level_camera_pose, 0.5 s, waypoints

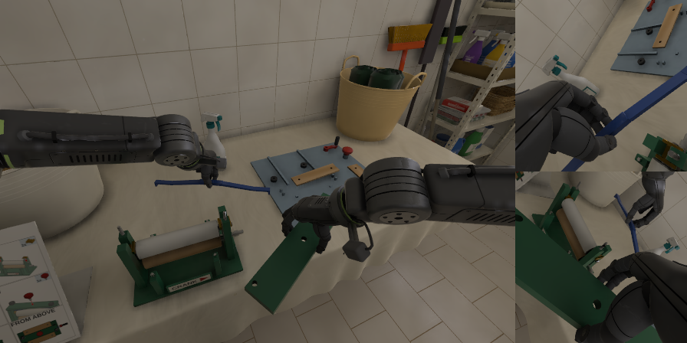R 90 379 259, 0 100 0, -78 0 63, 52, tips 13 7 105, 21 72 105, 5 72 105, -9 36 47, -19 35 43. L -117 379 425, 0 100 0, -12 0 -99, 7, tips 13 -30 104, 20 -50 105, 5 -50 105, -9 -36 47, -18 -35 43. Base. Camera 660, 0 63 77, 100 0 0
R522595315500600500422500563052t500500500i500500500m500500500r500500500l500500500 L471595356500600500488500401007t500500500i500500500m500500500r500500500l500500500 B500500500

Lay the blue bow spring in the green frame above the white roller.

R522594315500600500422500563038t502534492i498483498m500483496 L470595356500600500488500401000t502487495i499505498m499507497r499499500 B450570521
